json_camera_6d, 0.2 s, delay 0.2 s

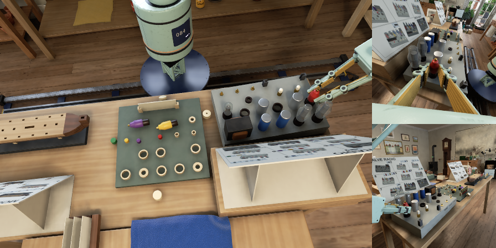R 472 -107 894, -76 52 39, -32 -82 47, 30. Base. Camera 880, -8 -47 -88
{"arm": {"position": [0.472, -0.107, 0.894], "rotation": [-0.566, -0.228, -0.792, -0.322, -0.824, 0.467], "gripper": 0.030}, "base": [0.000, 0.000, 0.000]}

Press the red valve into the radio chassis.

{"arm": {"position": [0.472, -0.107, 0.894], "rotation": [-0.567, -0.228, -0.792, -0.322, -0.824, 0.467], "gripper": 0.041}, "base": [0.000, 0.000, 0.000]}
